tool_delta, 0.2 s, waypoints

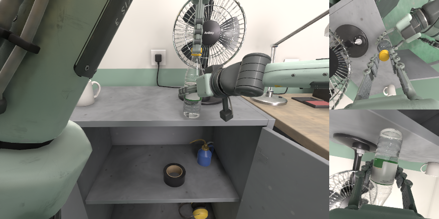R 90 142 491, -28 37 89, -95 0 -30, 55. L 95 -1 481, 0 100 0, -18 0 -98, 30. Head 44 23. Camera 1125, 0 39 92, 100 0 0

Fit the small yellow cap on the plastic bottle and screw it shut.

R500500500500501500491 L500499504500500547490
